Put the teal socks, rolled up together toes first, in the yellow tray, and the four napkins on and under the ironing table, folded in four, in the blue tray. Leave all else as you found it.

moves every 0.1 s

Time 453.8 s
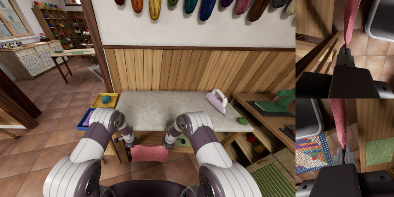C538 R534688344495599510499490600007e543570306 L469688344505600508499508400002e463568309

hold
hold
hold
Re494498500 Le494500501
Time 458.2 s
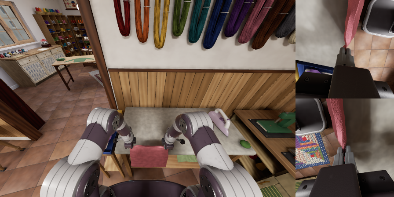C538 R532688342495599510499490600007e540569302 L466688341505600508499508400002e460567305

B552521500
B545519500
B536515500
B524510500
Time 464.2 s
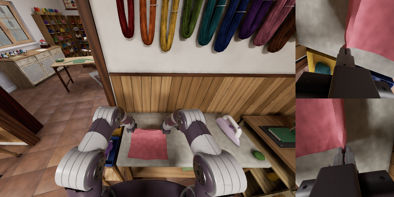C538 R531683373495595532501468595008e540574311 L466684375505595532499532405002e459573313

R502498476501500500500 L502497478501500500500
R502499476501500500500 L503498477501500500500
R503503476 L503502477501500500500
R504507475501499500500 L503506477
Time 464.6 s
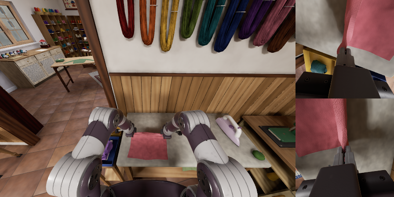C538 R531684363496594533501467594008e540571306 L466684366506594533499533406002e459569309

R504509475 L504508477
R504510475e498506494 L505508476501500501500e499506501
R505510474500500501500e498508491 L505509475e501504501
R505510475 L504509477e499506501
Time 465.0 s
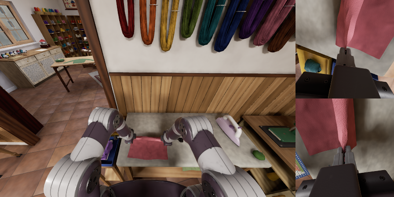C538 R531687353496594534500466594008e540571300 L465687355505594534499534406002e460568307

R504513478 L502512480e498509504
R504516481 L501514483
R504517482 L501517484
R504516482 L502517483
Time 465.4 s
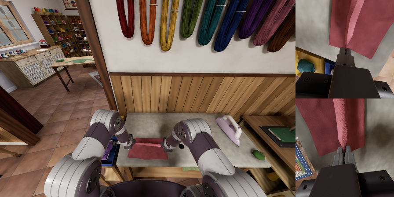C538 R531694345495594534500466594008e539574299 L465694349505594534499534406002e460572308

R504516481 L502516482
R502515483501500500500 L501515483
R501514486 L501514486
R501513490 L501513490
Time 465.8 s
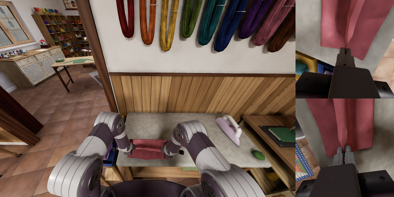C538 R530700339495594535500465594008e538578300 L464700343505594534499534406002e461576309

R501513492500500501500 L501512492
R501512492 L502512493
R501512492 L502512493
R501511492 L501510493
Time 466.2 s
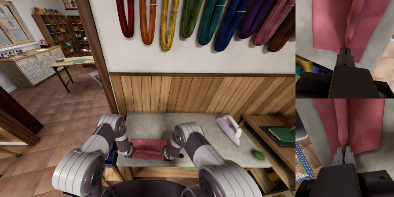C538 R530705336494594535501465594008e537583301 L464705340505594534499534406002e462581311

L501506495
R502502498 L501502498501499500500
hold
R502500499
hold
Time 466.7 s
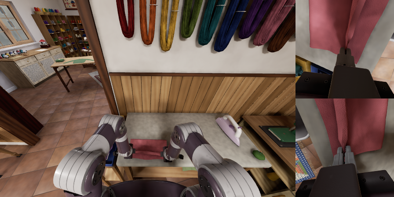C538 R530706336494594535501465594008e537584302 L464707339505594534500535406002e462583311

hold
R503500499 L502499499
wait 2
L502500498
hold
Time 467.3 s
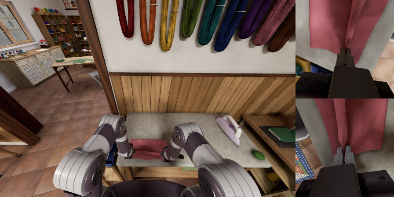C538 R530706336494594535501465594008e537584302 L465706339505594534500535406002e462583311

L502500499
hold
L502500499500500500490
R501503498498500499500 L501504495498500500500
R501506496496500499515 L501508491496500500520
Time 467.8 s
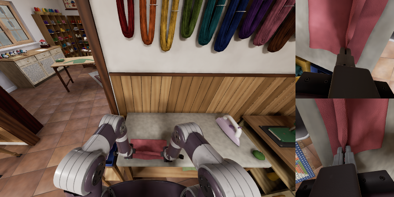C538 R530707336495594534500466594008e537584302 L465707339505594533500533406002e462583312

R501506493493500500500 L501508490493500500500
R501503490490500500536 L502504489490500500540
R501501488488500500500 L502501487488500500524
R502501486487500500500 L502501485487501500500
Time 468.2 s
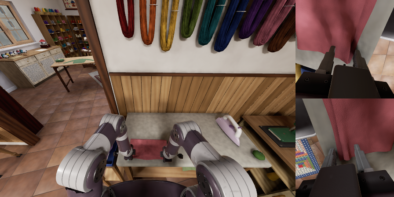C538 R530708333495597523500477597046e537584304 L465709335505597522500522403046e462583313

R503501489490500500500 L502501489490500500500
R502501495495500500500 L501501494495500500500
R501501497498500500500
hold
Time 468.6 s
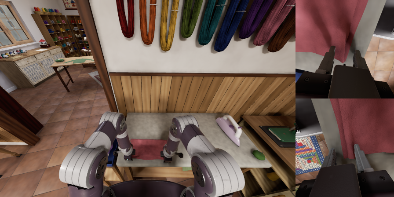C538 R530708329495599511500489599046e536583310 L465709332506599510499510401046e461582314

hold
hold
hold
hold
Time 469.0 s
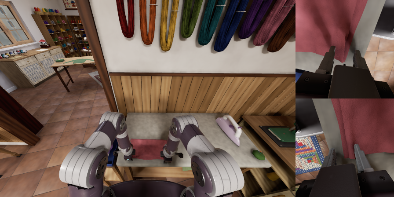C538 R530708329495599511500489599046e536583311 L465709332506599510499511401046e462582315

hold
R501501498
hold
hold
R501501497495500500500 L502502495495500500500
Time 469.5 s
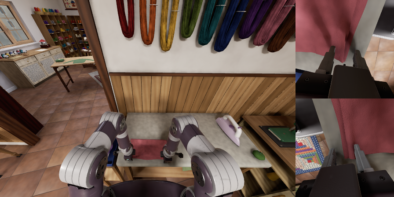C538 R530709329495599510500490600046e536583311 L465709332506599510499510400046e461582315

R501502495490500501500 L502503493490499500500
R501505493489500501500 L501505492489499501500
R502505489 L500505490493500501500
R502502486498500500500 L500502487
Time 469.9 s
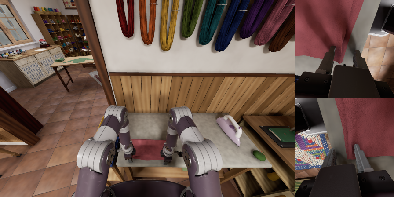C538 R530710325494600497500503600046e535583322 L465711328505600496500496400046e463583323

R501500485 L501500484
R502500485 L501500485500500500500
R502501488 L501501487
R502500490499500500500 L501500490
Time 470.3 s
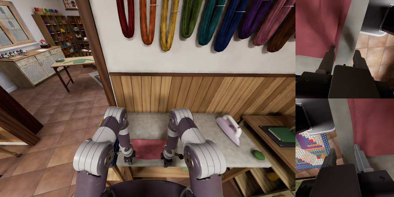C538 R530709323495600497500503600046e535583321 L465710325505600496500496400046e463583323

R501495493500500500500 L501494492501500500500
R501489494502500500500 L500489493502500500500
R502486494503500500500 L501487494503500500500
R504488495 L501488496502498501500
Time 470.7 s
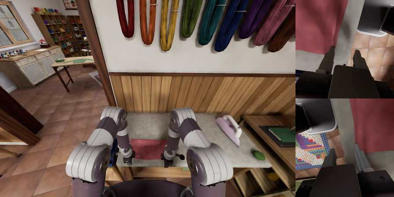C538 R530704321495600499500501600046e535578317 L465705323505600499500499400046e463578319

R512491500501500500500 L500493501501491501500
R520494505501500500500 L500499507500484500500
R523495507 L500501508499482499500
R522495507501500500500 L500500508500482500500
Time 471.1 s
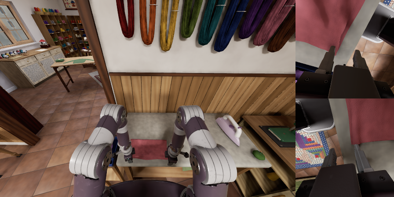C538 R538701324494600500500500600046e541574317 L464704327506600500522499403046e462576320

R522494505 L499500508500481500500
R522494504501500500500 L499500507500482500500
R522495505 L499501507500482500500
R522495506 L500501507500482500500
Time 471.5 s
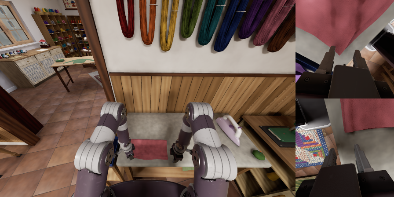C538 R547698327494600501500499600046e550572319 L464703332506600501548498413046e462576324

R522495506 L500501507500482500500
R522495505501500500500 L500500507500482500500
R521495504 L499500506500482500500
R521495504 L499501505500482500500
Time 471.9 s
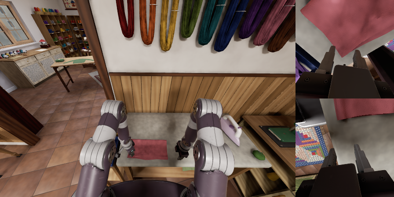C538 R556695330494600502500498600046e558568320 L463702336505600502570498429046e461575326

R520496504 L499502504500483500500
R519497504 L500502504500483500500
R518497504 L500501504500484500500
R518497505501500500500e504500495 L500501505500485500500e493506502
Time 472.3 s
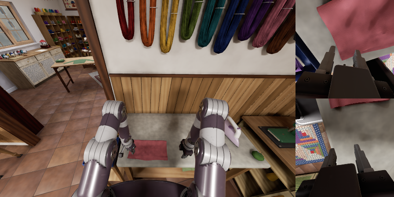C538 R563695332494600502500498600046e565569321 L463705340505600503584497446046e460578328

R517497503 L499502503500485500500
R518496504500500500500e502500492 L499500503500485500500e493506499
R519496505 L500501504500485500500
R519497504500500500500e500503489 L500501504499484500500e494507498
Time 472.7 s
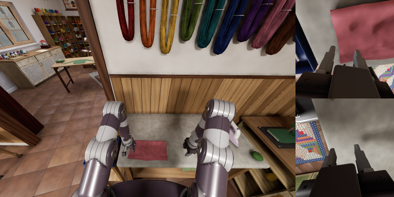C538 R572694336494600505501495600046e571570319 L462707345504600504595497469046e460580329

R520494506e499502487 L499499507500482500500e493506495
R520496504e499504487 L499500507499482500500e491508495
R520494503500500499500 L499500506498483499500e492508500
R513498501 L498505503497486500500
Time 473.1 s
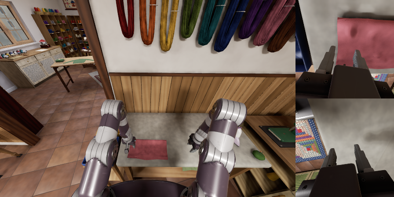C538 R580686340495600505501495600046e573564313 L463702349505600507599496486046e460576328

L495509500
L495515498
L497518496
L500511496
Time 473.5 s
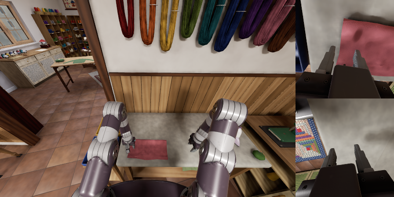C538 R580687340495600505501495600046e574564313 L461708349503600504600497494046e460581330

hold
hold
hold
hold
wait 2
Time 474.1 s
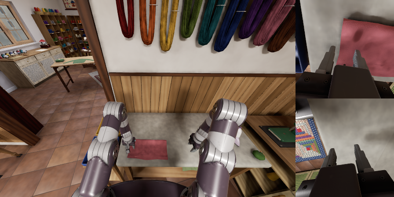C538 R580687340495600505501495600046e573564313 L461708349503600504600497494046e460581330

L500502495
hold
R500502498
L501501496
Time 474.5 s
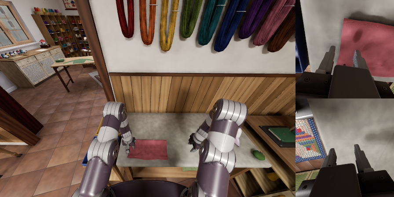C538 R580687340495600505501495600046e573564313 L461708349503600504600497494046e459582331

hold
hold
hold
L501501496
L501501497501499500500
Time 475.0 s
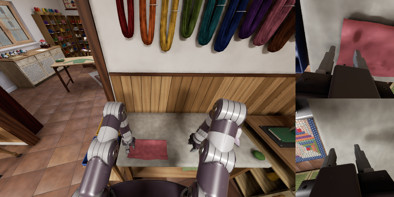C538 R580687340495600505501495600046e573564313 L461708349503600504600497494046e459581330

hold
L501502498501500500500
L501502498502500500500
L500501498502500500500
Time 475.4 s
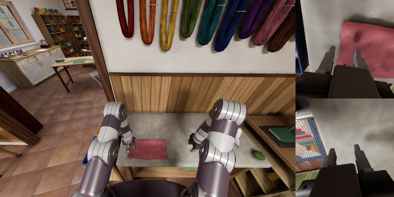C538 R580687340495600505501495600046e573564313 L461708350503600506600498495046e460582331

L500501499502500500500
L499501498502500500500
L499501497502500500500
L498501497502500501500
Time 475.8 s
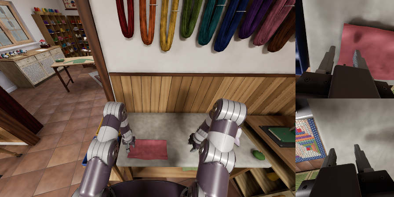C538 R580687340495600505501495600046e573564313 L461708352502600507600498495046e460582330

L497502497
L497502496501500501500
L497502494
L498502493500500501500
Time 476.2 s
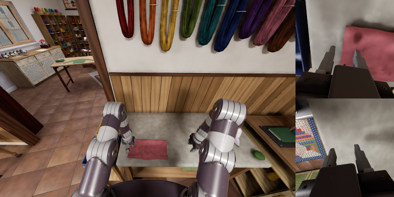C538 R580687340495600505501495600046e573564313 L459708352500600509600500495046e459582330

L499502492
L500502491499500501500
L501502492
L502502492499500500500
